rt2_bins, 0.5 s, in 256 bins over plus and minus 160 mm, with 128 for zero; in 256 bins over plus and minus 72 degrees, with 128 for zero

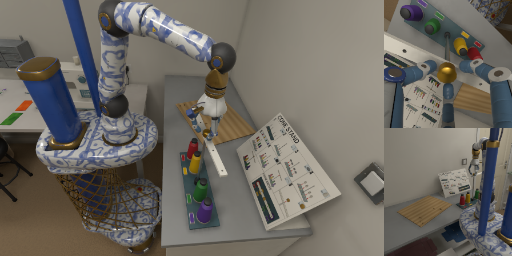R 411 -207 1180, 0 1 -100, -12 99 1, 39, tips 0 -28 146, 24 14 146, -24 14 147. Base. Camera 274 -671 1603, 13 74 -66, 99 -10 9

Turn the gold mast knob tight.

0 128 128 127 128 128 149 190 128 129 128 126 127 128 130 126 128 128 128 128
